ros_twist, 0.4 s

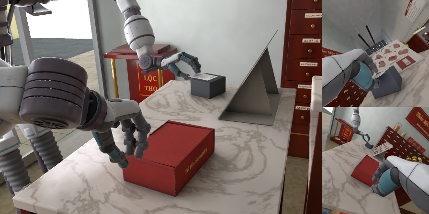R 729 -309 160, 1 25 -97, 5 97 25, 13, tips 21 41 154, 30 75 154, 6 74 154. L 508 547 83, 82 -1 -57, -57 1 -82, 25, tips 22 -36 153, 30 -82 154, 6 -80 155. Base. Camera 1079 -775 482, -46 81 -36, 88 48 -6

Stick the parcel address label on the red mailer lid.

right_twist: {linear: {x: 0.000, y: 0.000, z: 0.000}, angular: {x: 0.00, y: 0.00, z: 0.00}}
right_gripper: {position: 0.013}
right_thumb: {thumb_x: 0.000, thumb_y: 0.000, thumb_z: 0.000}
right_index: {index_x: 0.000, index_y: 0.000, index_z: 0.000}
right_middle: {middle_x: 0.000, middle_y: 0.000, middle_z: 0.000}
left_twist: {linear: {x: 0.000, y: 0.000, z: 0.005}, angular: {x: 0.00, y: 0.00, z: 0.00}}
left_gripper: {position: 0.011}
left_thumb: {thumb_x: 0.001, thumb_y: -0.015, thumb_z: 0.000}
left_index: {index_x: 0.000, index_y: 0.012, index_z: 0.000}
left_middle: {middle_x: 0.000, middle_y: 0.015, middle_z: 0.000}
cmd_vel: {linear: {x: 0.000, y: 0.000}, angular: {z: 0.000}}
